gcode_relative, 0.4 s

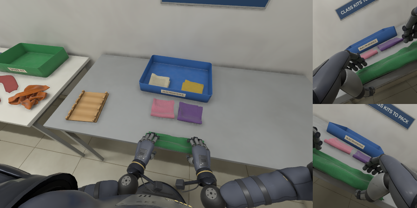R 347 -105 34, 49 21 -85, 87 -1 50, 57, tips 15 12 125, 21 83 125, 4 84 126, -13 85 122, -28 87 109. L 341 55 26, 54 -25 -80, -83 1 -56, 58, tips 15 -10 124, 21 -83 125, 4 -83 125, -13 -84 122, -27 -86 109. Base. Head 10 52. Camera 124 13 641, 60 11 -79, 17 -98 0

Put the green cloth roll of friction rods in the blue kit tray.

T1 G91 G1 X-3.9 Y-14.0 Z-8.5 A1.4 B-2.0 C0.6 S59.1
T1 M100 (index) -0.2 1.0 0.0
T2 G91 G1 X4.7 Y-11.1 Z-0.7 A0.4 B1.2 C0.0 S58.2
T2 M100 (middle) 0.0 -1.2 0.5
